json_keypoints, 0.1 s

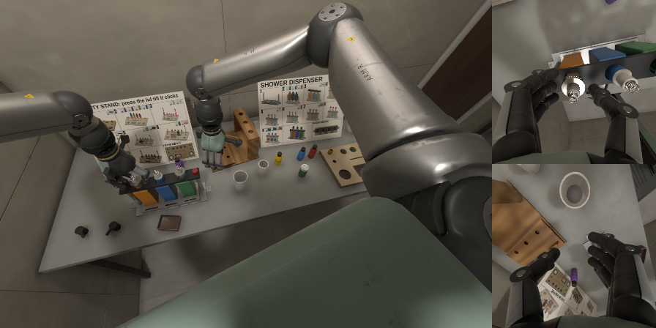R 550 -123 167, -1 0 -100, -77 63 0, 44, tips 0 -32 145, 23 30 147, 0 30 147, -23 30 147. L 580 165 173, 0 0 -100, -46 -89 -1, 50, tips 0 32 145, 23 -32 146, 0 -35 147, -23 -32 147. Base. Head -26 55. Camera 122 -31 743, 51 -25 -82, -43 -90 0
{"right": {"points": [551.1, -123.0, 287.4, 575.2, -143.5, 167.3, 525.6, -102.8, 167.5], "thumb": [0.0, -31.8, 144.8], "index": [23.0, 30.1, 146.9], "middle": [0.0, 30.0, 146.7], "ring": [-23.0, 30.1, 146.8]}, "left": {"points": [579.0, 164.6, 292.9, 563.7, 134.0, 172.7, 595.5, 195.9, 173.1], "thumb": [0.0, 32.3, 144.7], "index": [23.0, -31.6, 146.2], "middle": [0.0, -35.0, 146.5], "ring": [-23.0, -31.9, 146.6]}, "base": [0.0, 0.0, 0.000], "head": [-0.446, 0.959]}

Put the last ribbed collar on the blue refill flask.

{"right": {"points": [551.3, -122.9, 287.5, 575.2, -143.5, 167.4, 525.9, -102.9, 167.6], "thumb": [0.0, -32.0, 144.6], "index": [23.0, 30.4, 146.9], "middle": [0.0, 29.8, 146.7], "ring": [-23.0, 30.6, 146.7]}, "left": {"points": [579.0, 164.1, 295.0, 564.5, 135.1, 174.8, 594.6, 193.8, 175.2], "thumb": [0.0, 31.4, 144.7], "index": [23.0, -30.4, 146.6], "middle": [0.0, -32.0, 146.5], "ring": [-23.0, -29.2, 147.0]}}
